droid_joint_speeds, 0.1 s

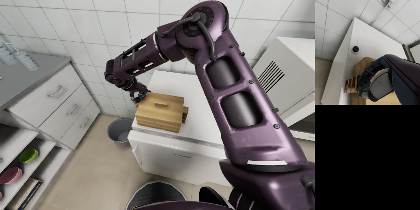R joints 116 1 -127 89 97 -75 132, 515 15 112, -8 12 -99, 61 -78 -14, 23, tips 13 19 104, 20 54 106, 5 55 105, -9 36 47, -18 35 43. Torso joints 646. Base. Camera 129 -15 513, 63 -11 -77, -17 -99 0

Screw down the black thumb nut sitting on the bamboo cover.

[0.21, 0.23, -0.11, 0.58, -0.53, 0.67, -1.02, 0.64, -0.004, -0.024, 0.000, 0.000, 0.020, 0.000, 0.000, 0.020, 0.000, 0.000, 0.000, 0.000, 0.000, 0.000, 0.000, 0.003, 0.000, 0.000, 0.00]
